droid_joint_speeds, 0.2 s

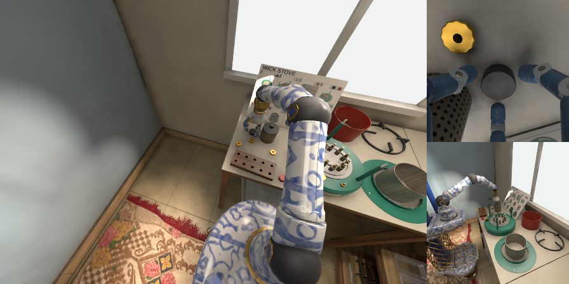R joints -5 56 16 71 -17 56 -6, 615 140 822, 0 -1 -100, 87 50 0, 51, tips 0 -33 146, 29 17 147, -29 17 147. Torso joints 499. Base. Camera -4 173 1520, 55 18 -81, 32 -95 0

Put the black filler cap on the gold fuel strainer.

[-0.01, 0.03, -0.01, -0.01, 0.00, -0.03, 0.04, 0.64, 0.000, 0.000, 0.000, 0.000, 0.000, 0.000, 0.000, 0.000, 0.000, 0.000, 0.000, 0.000, 0.00]
